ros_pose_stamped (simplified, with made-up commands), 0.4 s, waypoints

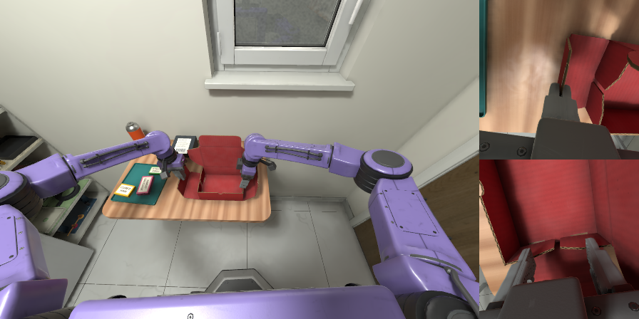R 519 -35 74, 2 18 -98, 100 -8 1, 66. L 536 234 78, -1 -13 -99, -7 -99 13, 2. Base. Camera 124 -3 675, 64 -3 -77, -4 -100 0
right_pose: {position: {x: 0.5188, y: -0.0353, z: 0.0740}, orientation: {x: -0.732, y: -0.675, z: -0.072, w: 0.060}}
right_gripper: {position: 0.0659}
left_pose: {position: {x: 0.5362, y: 0.2342, z: 0.0779}, orientation: {x: 0.997, y: -0.034, z: -0.003, w: 0.066}}
left_gripper: {position: 0.0016}
base: {forward: 0.0000, left: 0.0000, turn_left: 0.000}

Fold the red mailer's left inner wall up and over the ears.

right_pose: {position: {x: 0.5190, y: -0.0367, z: 0.0640}, orientation: {x: -0.733, y: -0.675, z: -0.065, w: 0.061}}
right_gripper: {position: 0.0666}
left_pose: {position: {x: 0.5358, y: 0.2088, z: 0.1143}, orientation: {x: 0.996, y: -0.033, z: -0.004, w: 0.077}}
left_gripper: {position: 0.0002}
base: {forward: 0.0001, left: 0.0000, turn_left: 0.000}
